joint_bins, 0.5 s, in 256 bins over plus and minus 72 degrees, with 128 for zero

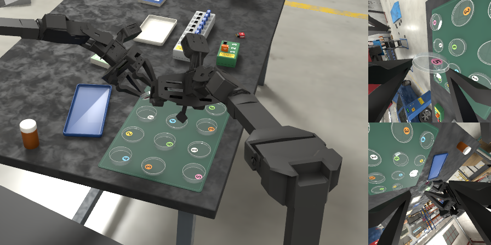R joints 41 13 93 37 35 -25, 428 -55 204, 27 70 -66, -73 60 33, 66. L joints 36 31 76 52 42 -1, 498 27 154, 18 -77 -61, 18 64 -75, 57. Camera -355 -474 873, 70 33 -64, 46 -88 5

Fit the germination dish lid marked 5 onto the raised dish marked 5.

120 139 124 172 129 69 255 131 121 138 151 126 123 202
